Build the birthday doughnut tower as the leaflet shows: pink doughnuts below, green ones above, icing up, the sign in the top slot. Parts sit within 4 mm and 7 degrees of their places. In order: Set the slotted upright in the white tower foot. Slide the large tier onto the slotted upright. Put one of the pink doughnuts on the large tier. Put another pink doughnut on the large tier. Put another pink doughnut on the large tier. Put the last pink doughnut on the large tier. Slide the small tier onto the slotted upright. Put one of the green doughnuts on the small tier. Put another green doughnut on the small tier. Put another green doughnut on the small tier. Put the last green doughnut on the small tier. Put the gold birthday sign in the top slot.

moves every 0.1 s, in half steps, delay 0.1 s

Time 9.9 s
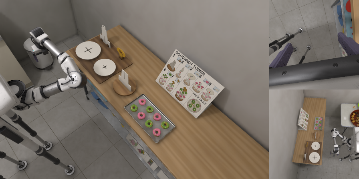C557 R365755480485598512580505559110e433720409

hold
B504497500
B513491500
B526483500
B538475500
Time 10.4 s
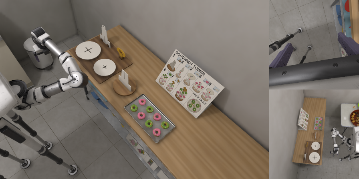C557 R370754480486598512580504559110e440720409

B546470500
B548468500
B546469500
B540473500
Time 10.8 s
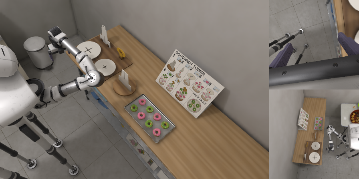C557 R395755484485598512580505559110e463720412

B530480500
B518488500
hold
hold
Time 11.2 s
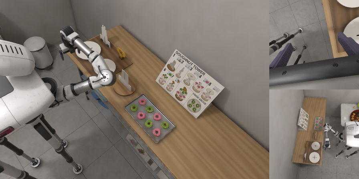C557 R406755485485598512580505559110e474720414

hold
hold
hold
hold
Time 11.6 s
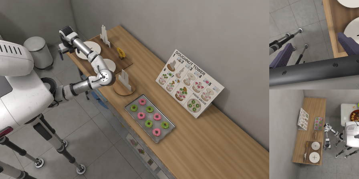C557 R405755485485598512580505559110e474720414

hold
R512502515503500502460
R525502532507500504460
R542504554511500509460
R553506571514498511500
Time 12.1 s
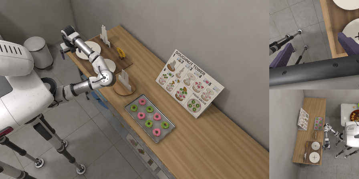C557 R408755489483597515580504560110e475724414

R561506580517498511500
R563504584519500512460
R563504584519500512460
R565506585519500512462
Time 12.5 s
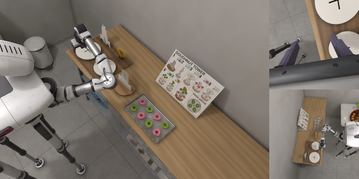C557 R422756506474593526579505561063e477734416

R565504585519500512500
R565504585519500512500
R563504584520500510500
R563504584521498511500
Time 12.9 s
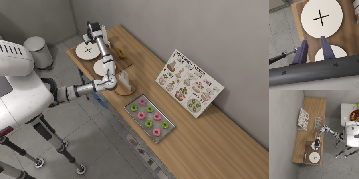C557 R436758524466586538579504562032e477742421

R565502585520498513500
R565502585519500512500
R565504585519500512500
R563502584519500512500
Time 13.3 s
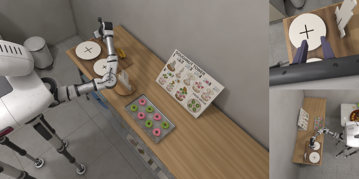C557 R449759542459577549578502563032e475748431

R562502581519500512500
R557500578519500512500
R545500561514500508500
R529500540508500505500
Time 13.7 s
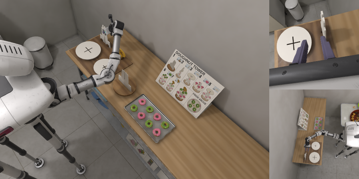C557 R462760558452567557577501564032e469750443

R515498521506502501500
hold
hold
hold
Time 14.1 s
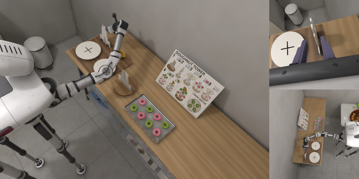C557 R465760562452564559578500563032e468750445

R492514509
R482530522500498500500
R470548533499498502500
R466558540499498502500
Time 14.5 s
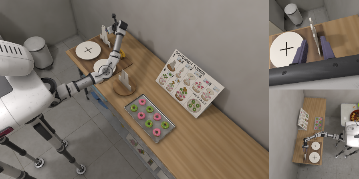C557 R462764565451564559577500564032e466753448

R471554531
R482546522
R490536513
R492530509
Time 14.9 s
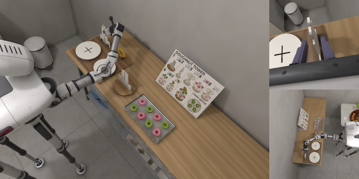C557 R457775571450564558577501564032e463758451

R496516507
hold
hold
R498498499500500500468
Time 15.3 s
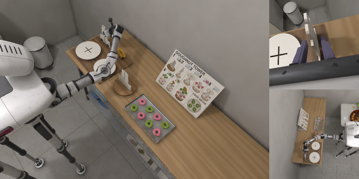C557 R456778572451564558577501564032e463758452

R500500500
hold
hold
hold
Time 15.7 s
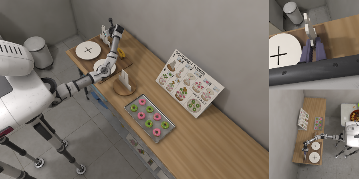C557 R456778572451564558577501564005e463758452

hold
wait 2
R498486499
R498468499
R500452500
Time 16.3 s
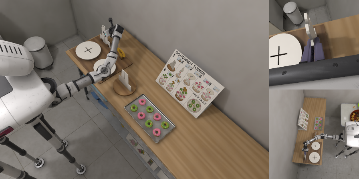C557 R456776572451564558577501564004e463757452

R502444497500502500500
R508436476500510500500
R519430451500520500500
R529434426500530500500
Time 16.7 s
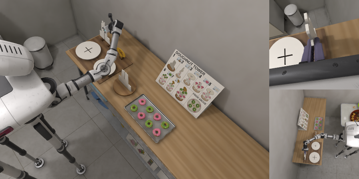C557 R457764569454565561580501560004e467751446

R531444413500534500500e555494393
R532454407500536500500
R534454408499536502500
R534452408499538502500
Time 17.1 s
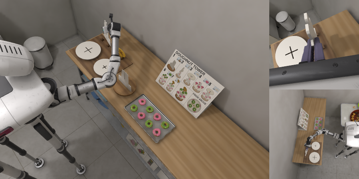C557 R464752551471564571593500537004e477748422

R533452405500538500500
R535454406500538500500
R535454406500536500500
R535452406500536500500
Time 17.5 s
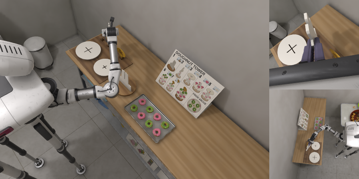C557 R472741531493564576600500510004e480741401

R536452405499538502500
R536452405499538502500
R534452404498538499500
R534454404498538499500
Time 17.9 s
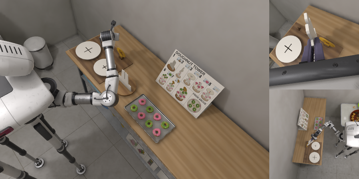C557 R479731510514564575598501482004e477732382

R534458404500538500500
R535468402500538500500
R536482400498538499500e470484427
R536500400498538499500
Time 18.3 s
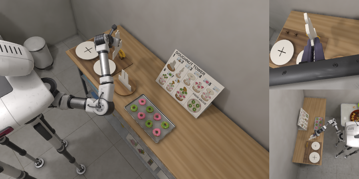C557 R487723488535564568589500455004e470726365

R535516399500538500500
R536526397500538500500
R534530401500536500500
R526524424499528502500
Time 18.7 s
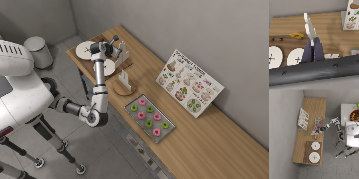C557 R494726466553564556573500432004e462727349

R517518450499518502500
R508510476
R503502492500504500500
hold
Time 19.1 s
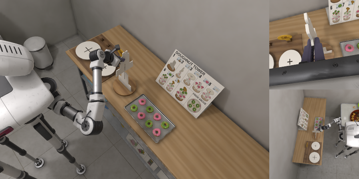C557 R497730457558564550565500424004e459728345

hold
R503508507
R505516510
R504518509501500498500
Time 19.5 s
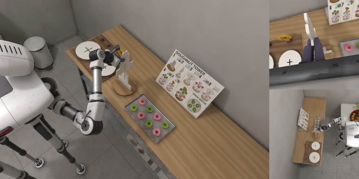C557 R498730458559564549564500423004e460728345

R500516504
R498518499
R498526499
R500542500
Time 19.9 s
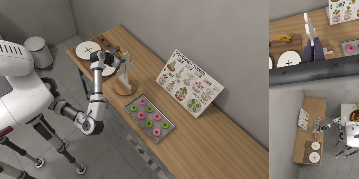C557 R498735459559564549564500423004e460731345

R502556501
R500564500
R500566500
R501564498
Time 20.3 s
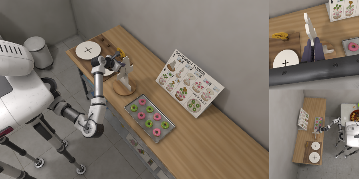C557 R498747459559564549564500423004e460738343

R500564500
R498564499
R500564500
R500564500
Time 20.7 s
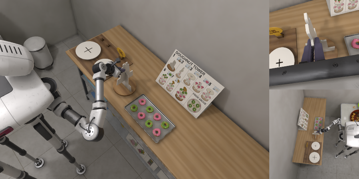C557 R498761459559564549564500423004e460746341

R500560500
R500546500
R500530500
R500514500
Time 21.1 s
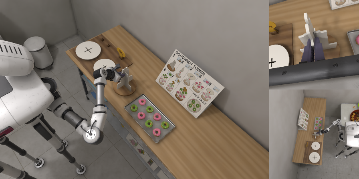C557 R498772459559564549564500423004e459752340

R500506500
hold
hold
hold
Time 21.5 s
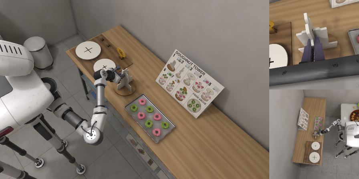C557 R498774459559564549564500423004e459753340

R500502500500500500518
hold
R500502500
hold
hold
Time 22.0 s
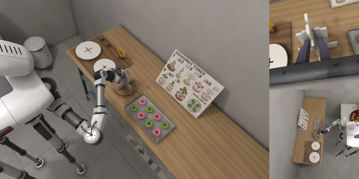C557 R498774459559564549564500423022e459753340

hold
R498498499
R493492493
R483482485
R472468478
R466462472
